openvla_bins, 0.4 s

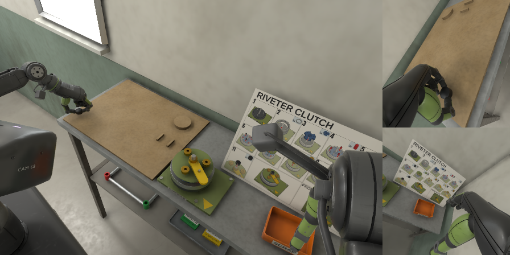R 186 131 388, -7 71 70, 67 -49 56, 96, tips 15 -12 123, 21 106 124, 4 106 125, -13 107 122, -28 104 102. L -447 -60 1031, -7 70 71, -95 17 -26, 11, tips 17 -28 107, 18 -64 108, 6 -44 68, -10 -40 60, -21 -40 54. Base. Camera 736, 7 -71 -70

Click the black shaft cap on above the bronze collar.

128 128 128 128 128 128 255 128 128 128 128 128 128 128 128 128 128 128 128 128 128 128 181 141 96 128 128 128 0 128 128 128 128 128 128 128 128 125 128 127 126 128 128 126 128 128 128
